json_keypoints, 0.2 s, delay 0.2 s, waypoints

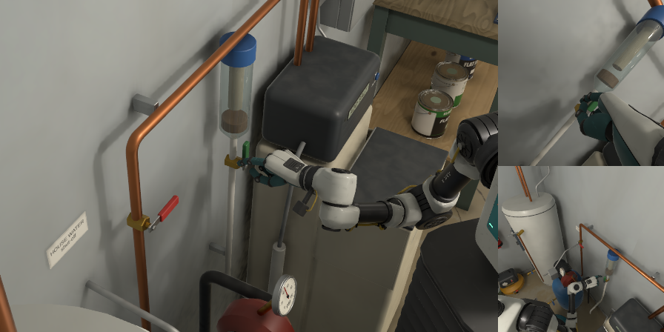R 409 -438 964, 31 -49 -81, 47 -66 58, 0, tips 33 78 94, 29 109 121, 6 41 64, -10 38 59, -22 37 55. Camera 861 698 2138, -26 -69 -68, -95 30 5
{"arm": {"points": [371.4, -379.2, 1061.1, 404.3, -431.4, 957.7, 413.8, -444.6, 969.3], "thumb": [33.2, 77.8, 94.3], "index": [28.8, 109.3, 121.4], "middle": [5.7, 40.6, 63.7], "ring": [-9.6, 37.9, 58.9], "little": [-21.9, 37.3, 54.8]}}

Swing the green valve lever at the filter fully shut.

{"arm": {"points": [368.7, -402.6, 1044.0, 410.1, -465.9, 950.3, 418.0, -478.0, 964.1], "thumb": [33.2, 77.7, 94.3], "index": [28.7, 108.6, 121.3], "middle": [5.7, 40.6, 63.6], "little": [-21.2, 37.0, 54.8]}}
